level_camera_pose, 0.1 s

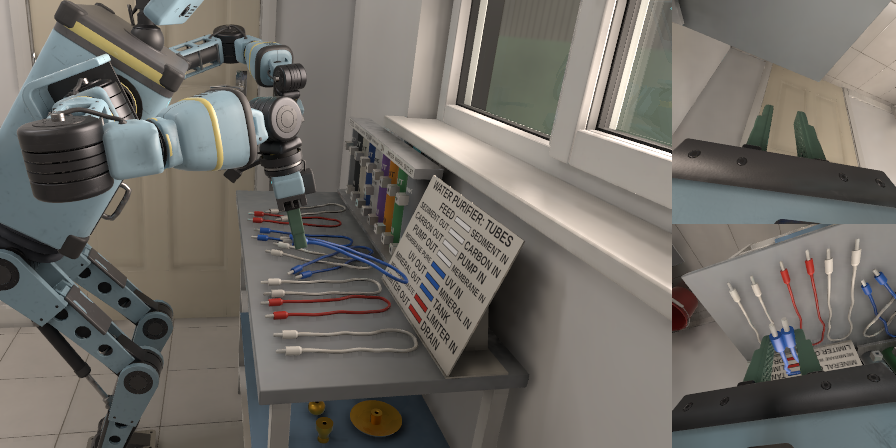R -35 353 875, 25 97 3, -17 1 99, 28. L -150 331 1603, -18 87 45, -93 0 -37, 28. Base. Camera 524, 3 35 94, 100 -8 0
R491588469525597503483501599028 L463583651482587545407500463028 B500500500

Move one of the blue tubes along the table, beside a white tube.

R491588469526597503483501599000 B500491500
